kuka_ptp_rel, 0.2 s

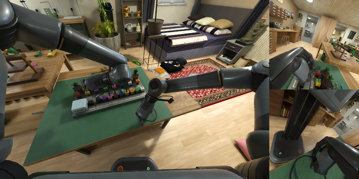R joints 87 63 -109 110 -45 54 77, 353 -64 17, 0 1 -100, -74 67 1, 0, tips 18 38 108, 24 50 109, 6 45 63, -14 43 56. L joints 123 40 -128 100 -89 109 31, 505 244 192, 57 61 -55, 66 -74 -13, 0, tips 13 -52 100, 24 -41 100, 6 -44 68, -13 -41 61. Torso joints 513. Base. Head -1 47. Camera 130 -2 527, 68 -2 -74, -3 -100 0

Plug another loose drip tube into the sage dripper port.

R: PTP_REL {A1 -0.85, A2 -1.18, A3 -0.46, A4 -0.95, A5 -0.21, A6 -0.60, A7 0.25}
L: SET_thumb({thumb_x -6.2, thumb_y 26.9, thumb_z 20.8})
L: SET_index({index_x 2.2, index_y -24.7, index_z 21.6})
L: SET_middle({middle_x 0.0, middle_y 0.1, middle_z -1.3})
L: SET_ring({ring_x 0.0, ring_y 0.4, ring_z -1.5})
